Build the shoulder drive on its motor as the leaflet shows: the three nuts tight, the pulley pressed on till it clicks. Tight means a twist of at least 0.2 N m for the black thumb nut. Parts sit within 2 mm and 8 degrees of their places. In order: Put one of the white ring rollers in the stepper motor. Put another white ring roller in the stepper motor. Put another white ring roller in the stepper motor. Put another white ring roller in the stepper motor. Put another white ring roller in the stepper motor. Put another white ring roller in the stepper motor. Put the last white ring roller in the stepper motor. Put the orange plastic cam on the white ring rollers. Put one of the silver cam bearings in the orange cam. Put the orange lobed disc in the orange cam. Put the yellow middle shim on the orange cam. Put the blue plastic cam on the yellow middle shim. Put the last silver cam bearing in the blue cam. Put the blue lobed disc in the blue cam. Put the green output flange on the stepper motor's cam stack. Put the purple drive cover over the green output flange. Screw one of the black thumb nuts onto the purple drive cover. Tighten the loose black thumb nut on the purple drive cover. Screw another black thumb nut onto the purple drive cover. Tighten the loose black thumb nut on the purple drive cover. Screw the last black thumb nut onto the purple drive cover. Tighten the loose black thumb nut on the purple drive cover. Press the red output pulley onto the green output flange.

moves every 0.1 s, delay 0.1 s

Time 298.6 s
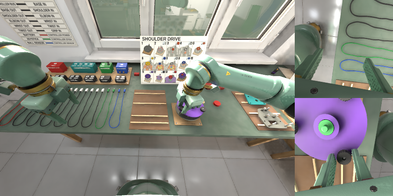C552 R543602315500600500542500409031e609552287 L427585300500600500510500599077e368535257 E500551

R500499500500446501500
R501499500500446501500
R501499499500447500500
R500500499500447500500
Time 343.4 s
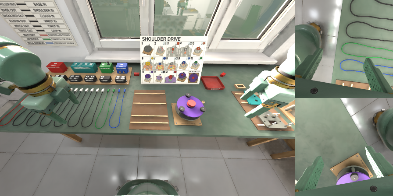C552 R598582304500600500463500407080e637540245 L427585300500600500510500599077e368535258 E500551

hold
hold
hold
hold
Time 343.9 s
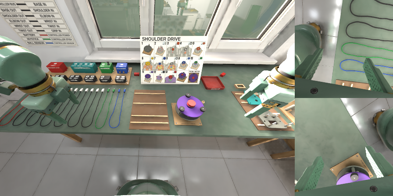C552 R598582304500600500463500407080e637540245 L427585300500600500510500599077e368535257 E500551

done
